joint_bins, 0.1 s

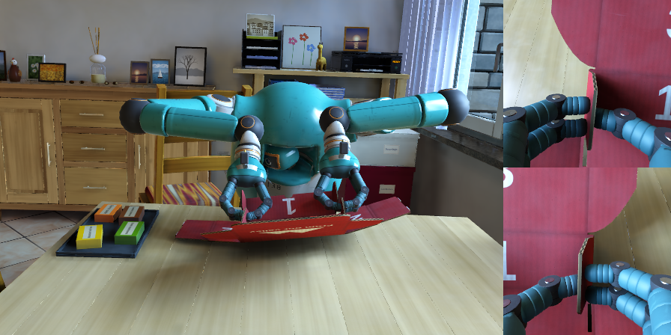R joints 113 64 -74 120 -129 82 -5, 603 -120 63, 67 0 -74, 0 -100 0, 0, tips 0 -11 131, 12 6 130, -12 5 131. L joints 128 59 -85 116 -123 82 -3, 608 94 95, 68 5 -73, -1 -100 -7, 0, tips 0 10 129, 12 -4 130, -12 -6 130. Torso joints 309. Base. Camera 1584 -83 422, -97 -2 -24, -3 100 3

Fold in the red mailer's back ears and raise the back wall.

121 138 132 131 128 112 131 0 128 128 128 128 128 128 128 128 128 137 119 130 119 136 137 123 0 128 128 128 128 128 128 128 128 128 127 128 128 128
